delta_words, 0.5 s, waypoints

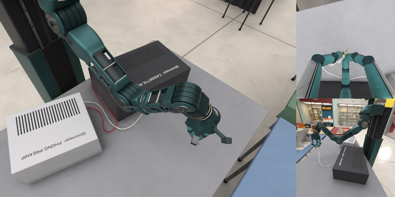R 201 611 307, 4 100 -3, -99 4 -10, 4, tips 0 -17 152, 6 3 149, -6 3 149. Base. Camera 1563, 4 79 61, 100 -6 0

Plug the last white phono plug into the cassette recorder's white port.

R right 0 cw 1 open 28t500534478i470482469m530482469 B429503452
